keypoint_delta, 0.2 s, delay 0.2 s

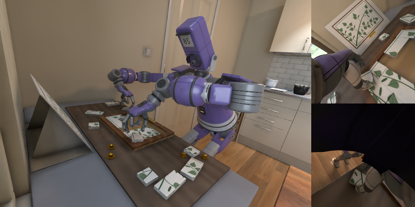R -163 339 978, 0 100 0, 92 0 -39, 56, tips 15 11 124, 24 82 125, 6 83 125, -10 40 66. L -55 308 585, -3 100 -2, 94 4 34, 51, tips 15 -14 124, 24 -80 125, 7 -80 125, -10 -40 66. Base. Camera 383, 3 30 95, 99 -11 0

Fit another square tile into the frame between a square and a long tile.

R500500500495500502504500498t500500500i500500500r500500499 L508510483512498504501503510t500501500i500500500m500500500r500500500 B500500500
